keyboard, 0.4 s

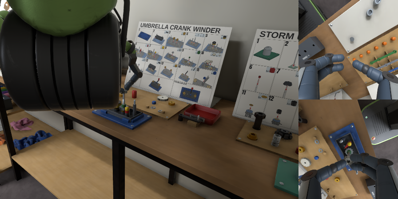R -69 213 596, 5 100 4, -82 6 -57, 8, tips 0 -12 129, 12 12 131, -12 13 131. L -359 192 862, 0 100 0, -30 0 95, 17, tips 0 18 129, 12 -17 131, -12 -17 131. Base. Camera 302, 2 37 93, 100 -5 0

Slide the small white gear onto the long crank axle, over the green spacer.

R> f28 x8 L> x1
